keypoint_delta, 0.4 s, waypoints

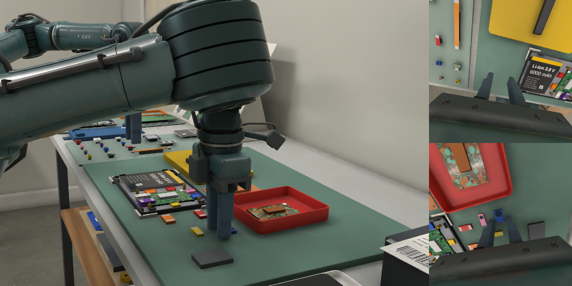R 12 313 711, 0 100 -1, 42 0 -91, 25. L -171 256 1045, 0 100 0, 42 0 -91, 32. Base. Camera 341, 0 25 97, 100 -2 0

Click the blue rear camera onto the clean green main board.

R500501500511499477490499522 L500500500500500500500500500 B500500500
